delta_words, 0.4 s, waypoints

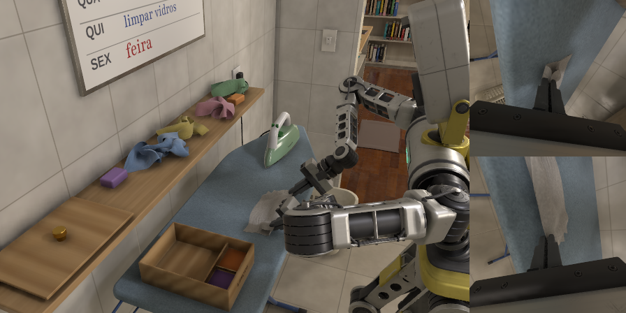R 179 747 1051, -74 67 5, -64 -72 27, 3. L 105 746 885, -55 67 50, -64 -72 27, 2. Base. Camera 1653, -1 50 87, 100 2 0

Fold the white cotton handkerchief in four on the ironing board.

R right 0 tipnear 1 open 17 L right 0 tipaway 0 open 18
